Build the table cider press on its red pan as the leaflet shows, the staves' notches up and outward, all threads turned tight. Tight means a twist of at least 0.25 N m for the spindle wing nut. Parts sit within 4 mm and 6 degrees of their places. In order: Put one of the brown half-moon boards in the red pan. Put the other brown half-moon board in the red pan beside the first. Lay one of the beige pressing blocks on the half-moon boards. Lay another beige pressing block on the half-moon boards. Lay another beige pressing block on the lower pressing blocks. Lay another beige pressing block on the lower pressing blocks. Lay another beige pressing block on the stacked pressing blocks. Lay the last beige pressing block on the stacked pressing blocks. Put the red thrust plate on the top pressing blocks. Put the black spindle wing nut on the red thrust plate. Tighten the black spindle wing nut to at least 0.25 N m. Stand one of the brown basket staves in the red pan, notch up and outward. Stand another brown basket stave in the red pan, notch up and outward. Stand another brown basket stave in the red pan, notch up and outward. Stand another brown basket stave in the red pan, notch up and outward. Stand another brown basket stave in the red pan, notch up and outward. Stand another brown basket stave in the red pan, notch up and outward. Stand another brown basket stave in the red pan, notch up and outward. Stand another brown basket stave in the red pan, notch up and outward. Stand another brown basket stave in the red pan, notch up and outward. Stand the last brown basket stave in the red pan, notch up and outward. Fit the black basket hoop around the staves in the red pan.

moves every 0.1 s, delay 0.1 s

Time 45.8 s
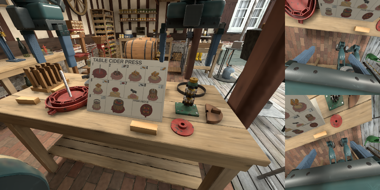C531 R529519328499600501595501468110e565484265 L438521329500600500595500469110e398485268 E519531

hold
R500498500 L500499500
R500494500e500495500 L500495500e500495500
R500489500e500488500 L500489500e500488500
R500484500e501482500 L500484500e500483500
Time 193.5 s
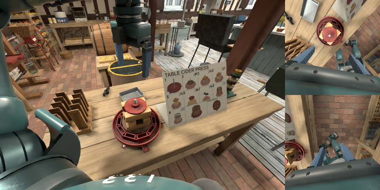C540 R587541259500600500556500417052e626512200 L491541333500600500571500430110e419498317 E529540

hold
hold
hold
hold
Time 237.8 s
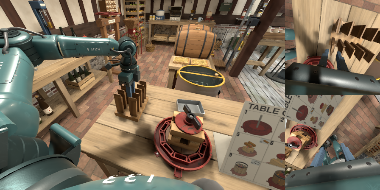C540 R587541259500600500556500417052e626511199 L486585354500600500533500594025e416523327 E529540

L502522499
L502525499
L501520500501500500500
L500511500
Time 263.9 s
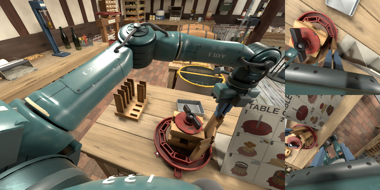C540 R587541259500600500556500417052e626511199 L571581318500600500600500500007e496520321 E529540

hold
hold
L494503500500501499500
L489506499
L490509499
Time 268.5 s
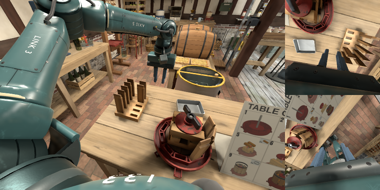C540 R587541259500600500556500417052e626511199 L516572364500600499402500520026e450506331 E529540

L476506522500464501500e486511504
L478506521500464500500
L479507520500464500500e489509503
L480509518500464501500e490511503
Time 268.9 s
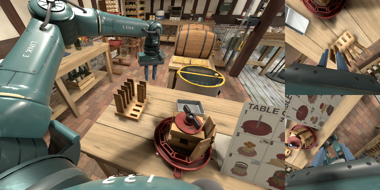C540 R587541259500600500556500417052e626511199 L506575373500600499406500466026e444510332 E529540

L482510516500465501500
L484511515500465500500e492510502
L487513513500465500500e493512503
L489514510500467500500
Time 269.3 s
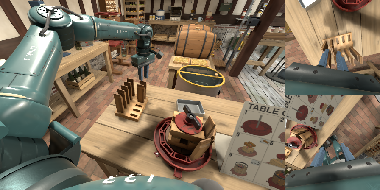C540 R587541259500600500556500417052e626511199 L499579380500600499436500423026e441514333 E529540

L494512505500474501500
L497509502500482501500
L499505501500491500500
L500502500
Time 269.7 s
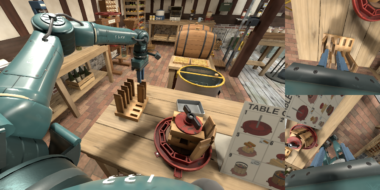C540 R587541259500600500556500417052e626511199 L496584382499600499465499406026e441516334 E529540

hold
hold
hold
L500512499501499500500
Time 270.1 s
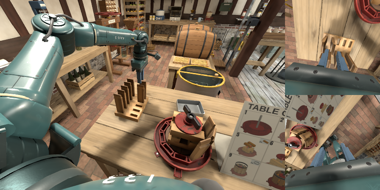C540 R587541259500600500556500417052e626511199 L496584382500600499466499406026e441516334 E529540

L499524498501498501500
L499527498
L500521499e497516503
L500512500
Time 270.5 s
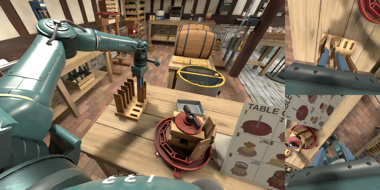C540 R587541259500600500556500417052e625511199 L496594382499600500468500405026e440521335 E529540

hold
hold
L500500499500500500474
hold
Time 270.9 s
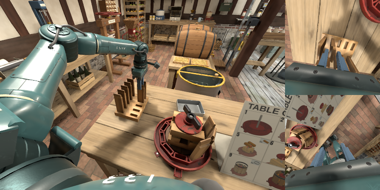C540 R587541259500600500556500417052e625511199 L496595382499600500468500405020e440522335 E529540

hold
hold
hold
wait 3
L500489500
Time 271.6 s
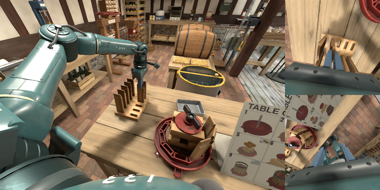C540 R587541259500600500556500417052e626511199 L496595382499600500468500405007e440522335 E529540

L500477500
L500466500
L501459500500501500500
L503453495500506500500
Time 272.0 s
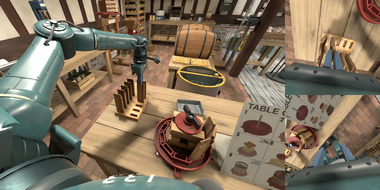C540 R587541259500600500556500417052e626511199 L496584382499600500468500405007e439517334 E529540

L506451488500513500500
L511457477500523500500
L514466469500531500500
L516475466500535500500
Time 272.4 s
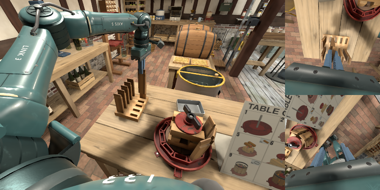C540 R587541259500600500556500417052e626511199 L500565375499600501445500417007e438510331 E529540

L516481465500536499500e498489495
L516485465500536499500
L517487464499536500500
L517489465499536500500
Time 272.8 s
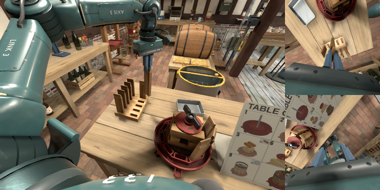C540 R587541259500600500556500417052e626511200 L507557360500600501410501456007e438506329 E529540

L516490465500536500500
L515491465500536500500
L516492465500536500500
L517494465499536500500e510495499
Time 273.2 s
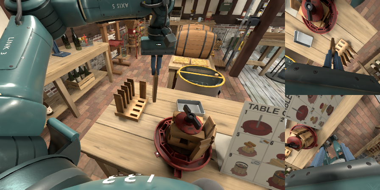C540 R587541259500600500556500417052e626511200 L514553344500600501400500509007e441504329 E529540

L516495465499536500500
L516495465500536499500
L516496465500536499500
L516498465500535500500
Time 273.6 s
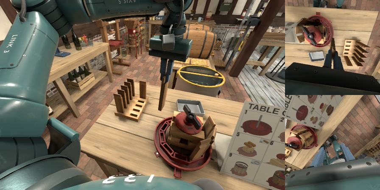C540 R587541259500600500556500417052e626511200 L521551329500600500419500559007e447503329 E529540

L516498465500535500500
L516499465499536500500
L516500465499536500500e522498498
L516501465500536500500
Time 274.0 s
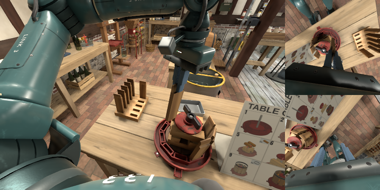C540 R587541259500600500556500417052e626511200 L528550314499600500461500592007e456503329 E529540

L516502465500536499500
L516506465500535499500
L515512468500533500500
L511527476500524500500
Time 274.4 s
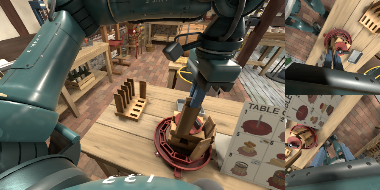C540 R587540259500600500556500417052e626511200 L535552299500600500513500599007e468504328 E529540

L506543487499514500500
L502551495499506500500e507521508
L500551499
L500540499
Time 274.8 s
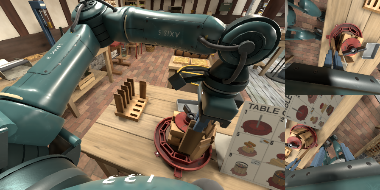C540 R587541259500600500556500417052e626511199 L537570294499600499532501595007e472513331 E529540

L500528500
L500513500
L500504500
hold
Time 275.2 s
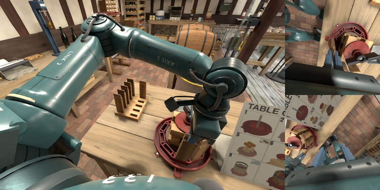C540 R587541259500600500556500417052e626511199 L537581294499600499532501595007e473516332 E529540

hold
hold
L503504506
L505508510501499499500
L504510508
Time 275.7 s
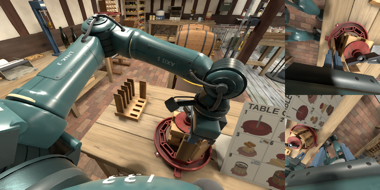C540 R587541259500600500556500417052e626511200 L538582296500600500531500595007e473518332 E529540

L501510503
L500510501
L500508500
L500505500
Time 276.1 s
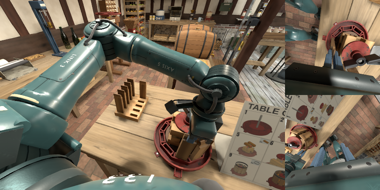C540 R587541259500600500556500417052e626511200 L539586297500600500531500595007e474520333 E529540

hold
hold
hold
L501506501
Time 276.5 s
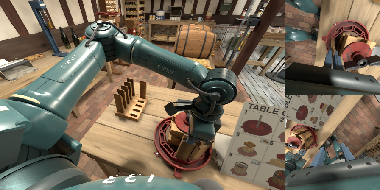C540 R587541259500600500556500417052e626511199 L539587297500600500531500595007e474520333 E529540

L501512501
L500513500
L500510500500500500511
hold
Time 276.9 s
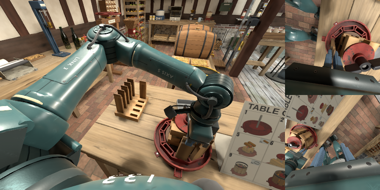C540 R587541259500600500556500417052e626511199 L539591297500600500531500595007e474523333 E529540

L500502500
hold
hold
hold
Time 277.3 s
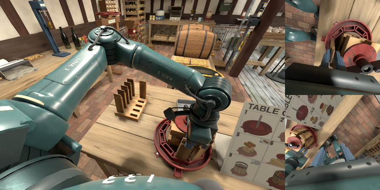C540 R587541259500600500556500417052e626511199 L539592297500600500531500595018e474523333 E529540

L500488500
L499474502
L495465513
L490464526500500500508
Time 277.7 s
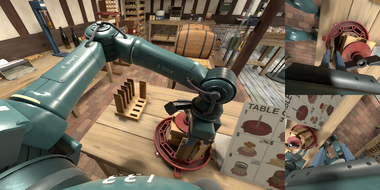C540 R587541259500600500556500417052e625511200 L538583299500600500531500595018e471519333 E529540

L485471538
L481481546e465495504
L480488550
L479491551
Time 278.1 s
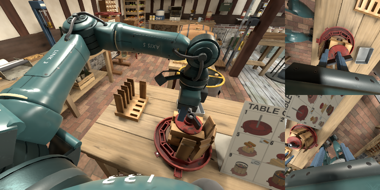C540 R587541259500600500556500417052e626511199 L530573317500600500531500595026e457516335 E529540

L479494552
L479496552501501500500
L479498552
L479499551
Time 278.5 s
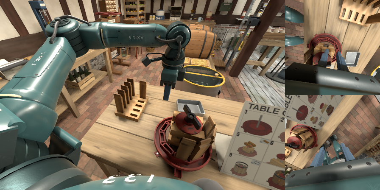C540 R587541259500600500556500417052e626511199 L521571340500600500532500595026e446519335 E529540

L479501552
L479503551e491503500
L479505551
L480505551
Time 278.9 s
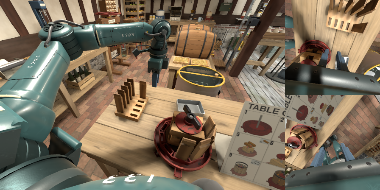C540 R587541259500600500556500417052e626511199 L512572362500600500532500595026e442522335 E529540

L479509551
L480511551
L481516547
L483520542
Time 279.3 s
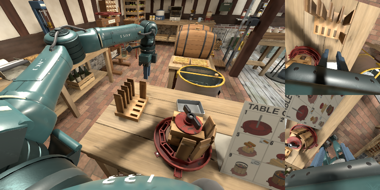C540 R587541259500600500556500417052e626511199 L503577383500600499532501595026e444526337 E529540

L489521529
L495519516
L499511506
hold
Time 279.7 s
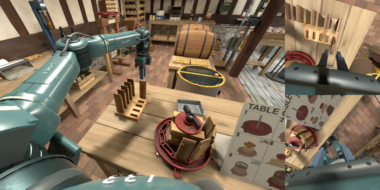C540 R587541259500600500556500417052e626511199 L499584391500600500532501595026e448530337 E529540

L500500500500500500500
hold
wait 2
L501511498
L501522498501501500500
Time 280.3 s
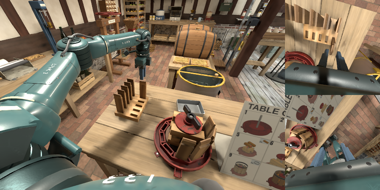C540 R587541259500600500556500417052e626511199 L499585391500600500532500595026e447530337 E529540

L500526499
L500521500
L501512500
hold
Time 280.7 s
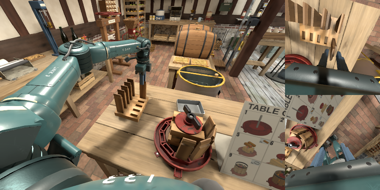C540 R587541259500600500556500417052e626511199 L500594391499600500533500594026e447534338 E529540

hold
L500500500500500500474
hold
hold
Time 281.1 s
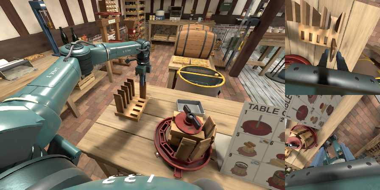C540 R587541259500600500556500417052e626511199 L500595391499600500533500594020e447534338 E529540

hold
hold
hold
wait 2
L500490499
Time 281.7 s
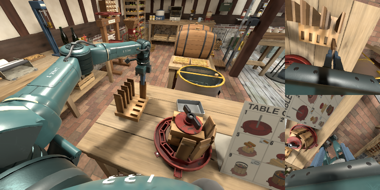C540 R587541259500600500556500417052e626511199 L500595391499600501533500594007e447534338 E529540

L500478499
L502468498500501500500
L505463495
L515461487500504500500
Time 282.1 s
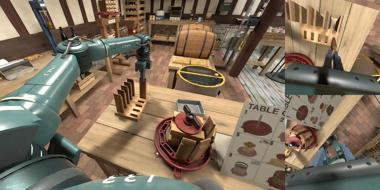C540 R587541259500600500556500417052e626511199 L500585390499600500534500594007e447529337 E529540

L525462479500507500500e510479497
L532468472500509500500
L536474469500509500500
L538479467499510500500
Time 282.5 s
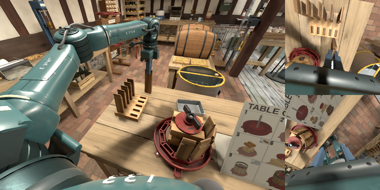C540 R587541259500600500556500417052e625511200 L511570381500600501543500590007e452522336 E529540

L539483466499510500500
L540486465500511500500
L541489465500511500500
L541491465500511500500
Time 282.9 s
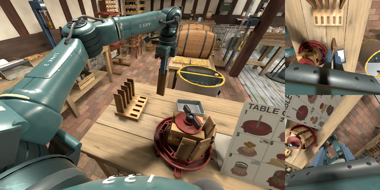C540 R587541259500600500556500417052e626511199 L529563366499600501557500582007e463518334 E529540

L541493464500510499500
L541495464499510499500
L541497464499511500500
L541500465500511500500
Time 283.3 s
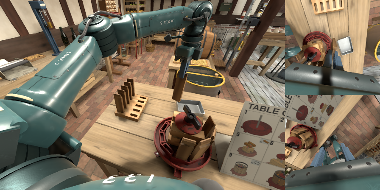C540 R587541259500600500556500417052e626511200 L546560351500600500569500573007e477517331 E529540

L541504465500511499500e534498485
L539511466500510499500
L534519470500509500500
L521533482500506500500
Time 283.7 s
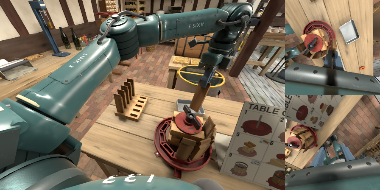C540 R587541259500600500556500417052e626511200 L564563336500600500579500561007e491518324 E529540

L508542494
L500537500
L499525501
L500513500
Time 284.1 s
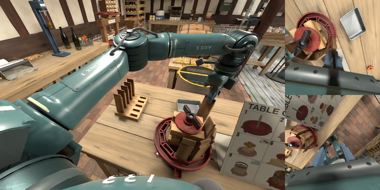C540 R587541259500600500556500417052e626511199 L567579333500600500582500558007e492525325 E529540

hold
hold
hold
hold
L494503496
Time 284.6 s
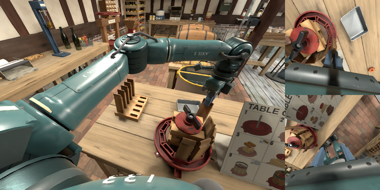C540 R587541259500600500556500417052e626511199 L567581333500600500582500558007e492526326 E529540

L489506492501499500500
L490509493
L495510497
L499511499
